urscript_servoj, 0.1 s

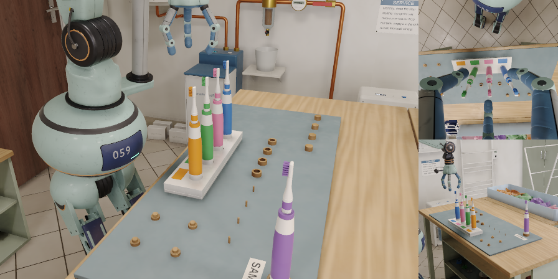R joints -14 -17 125 -2 65 -62, 271 65 290, 0 0 -100, 23 97 0, 79, tips 0 -48 146, 41 24 146, -41 24 147. Torso joints 280. Base. Camera 895 -604 486, -58 69 -43, 76 64 0
servoj([-0.2468, -0.3054, 2.1777, -0.0344, 1.1385, -1.0799])
rq_move(113)
set_thumb([0.000, -0.048, 0.146])
set_index([0.041, 0.024, 0.146])
set_middle([-0.041, 0.024, 0.147])
set_torso([0.280])
set_base([0.000, 0.000, 0.0000])

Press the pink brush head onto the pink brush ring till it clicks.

halt
